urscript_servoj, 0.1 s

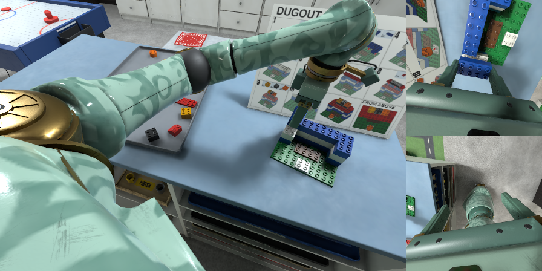R joints 157 75 -97 129 -113 149 -141, 339 -323 296, 0 0 -100, -63 -78 0, 110. L joints 88 25 -58 82 123 -142 30, 608 163 95, 1 0 -100, -96 -28 -1, 62. Torso joints 178. Base. Head 50 51. Camera 191 58 443, 41 48 -78, 76 -65 0
servoj([2.7339, 1.3151, -1.6919, 2.2471, -1.9732, 2.6005, -2.4657]) # right
rq_move(0) # right
servoj([1.5295, 0.4346, -1.0102, 1.4310, 2.1533, -2.4701, 0.5209]) # left
rq_move(110) # left
set_torso([0.178])
set_base([0.000, 0.000, 0.0000])
set_head([0.8661, 0.8925])

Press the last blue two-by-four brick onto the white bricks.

servoj([1.5192, 0.4354, -1.0062, 1.4331, 2.1410, -2.4650, 0.5141]) # left
rq_move(133) # left
set_base([0.000, 0.000, 0.0001])
